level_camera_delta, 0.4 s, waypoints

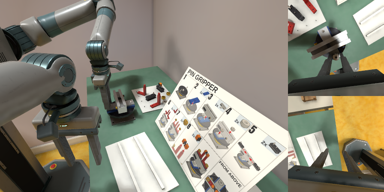R -175 371 257, 0 100 1, -100 0 -3, 64. L -188 431 598, 0 100 0, 1 0 -100, 34. Base. Camera 519, -2 55 84, 100 3 0

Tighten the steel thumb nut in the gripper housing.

R500500500 L500499500500377500500 B500500500
